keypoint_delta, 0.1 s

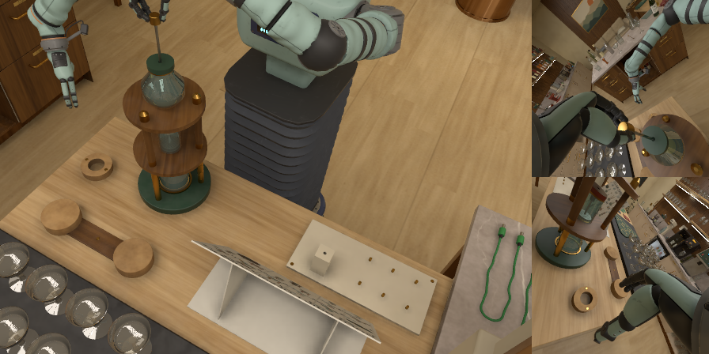R -448 883 937, 0 100 0, 28 0 -96, 77, tips 12 -6 104, 17 84 106, 3 84 105. L -179 548 819, 4 100 1, 97 -4 -23, 15, tips 13 -24 105, 17 -51 105, 3 -51 105. Base. Camera 1115, 6 79 61, 100 -8 0

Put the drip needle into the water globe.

R500500500499500504501500496t500500500i500500500m500500500 L500507500486501503514500496t500489497i500505498m500505498 B500500500
